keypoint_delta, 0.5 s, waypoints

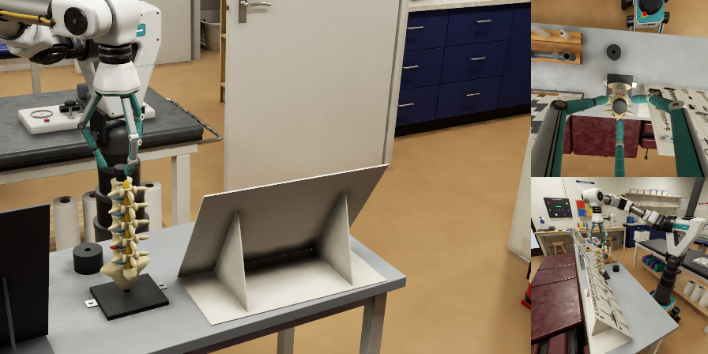R -259 550 1300, 0 100 0, 100 0 7, 52, tips 0 -32 199, 29 16 199, -28 17 199. Base. Camera 849, 1 40 92, 100 -4 0

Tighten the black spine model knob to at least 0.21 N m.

R478454543513499456517495485t500499500i501499500m501501500 B500500500
